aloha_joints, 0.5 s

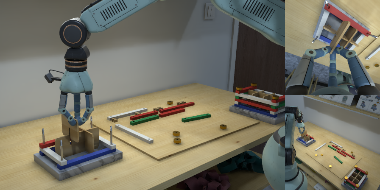R joints -44 51 65 -5 58 139, 461 448 146, 2 1 -100, -4 -100 -1, 3, tips 0 -12 146, 6 5 147, -7 5 146. Torso joints 308. Base. Camera -398 964 514, 72 -64 -28, -66 -75 1
[-0.766, 0.893, 1.142, -0.084, 1.015, 2.421, 0.02, 0.000, -0.012, 0.146, 0.006, 0.005, 0.147, -0.007, 0.005, 0.146, 0.308, 0.000, 0.000, 0.000]

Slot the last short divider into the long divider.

[-0.766, 0.912, 1.158, -0.093, 0.973, 2.429, 0.00, 0.000, -0.007, 0.143, 0.002, 0.001, 0.144, -0.002, 0.002, 0.143, 0.308, 0.000, 0.000, 0.000]
